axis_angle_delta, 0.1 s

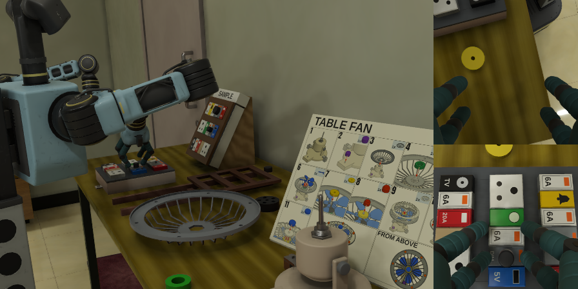R 356 88 80, 12 45 -88, 97 -26 0, 32, tips 19 -25 131, 19 23 131, -19 24 131, -19 -24 131. L 354 346 152, -13 -23 -97, -87 50 0, 78, tips 19 47 131, 19 -47 131, -19 -47 131, -19 47 131. Base. Camera -400 -1302 481, 60 77 -23, 78 -63 -6

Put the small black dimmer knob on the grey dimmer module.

right position: 0.0 0.0 0.5; rotation: 0.86 -0.50 0.12 0.1; gripper: 5.8; thumb: 0.0 -1.2 -0.1; index: 0.0 1.4 0.0; middle: 0.0 1.4 0.0; ring: 0.0 -1.4 -0.1
left position: 0.0 0.0 0.0; gripper: 7.8; thumb: 0.0 0.0 0.0; index: 0.0 0.0 0.0; middle: 0.0 0.0 0.0; ring: 0.0 -0.1 0.0
base: 0.0 0.0 0.0
